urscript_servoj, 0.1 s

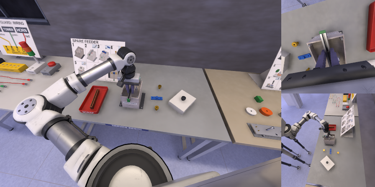R joints -52 91 80 117 84 98 135, 668 -49 123, 0 -1 -100, 35 94 -1, 16. Torso joints 593. Base. Camera 246 -17 582, 64 -14 -75, -22 -98 0
servoj([-0.9079, 1.5928, 1.3875, 2.0436, 1.4669, 1.7126, 2.3568])
rq_move(219)
set_torso([0.593])
set_base([0.000, 0.000, 0.0000])

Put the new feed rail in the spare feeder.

servoj([-0.9044, 1.5953, 1.3923, 2.0446, 1.4719, 1.7142, 2.3618])
rq_move(240)
set_base([0.000, 0.000, -0.0001])
